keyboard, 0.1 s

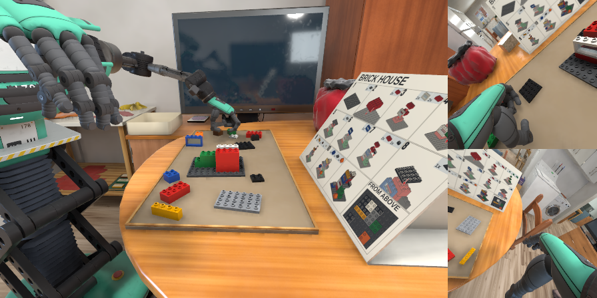R -182 47 273, 0 100 0, 91 0 -43, 96, tips 15 -12 123, 21 106 124, 4 107 126, -13 107 122, -28 104 102. L -2 234 823, 0 100 1, -99 0 15, 19, tips 17 -23 106, 17 -71 107, 6 -44 74, -10 -40 66, -21 -39 60. Base. Camera 287, -1 34 94, 100 3 0

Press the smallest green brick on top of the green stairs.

L> d4 f1 w15 e6
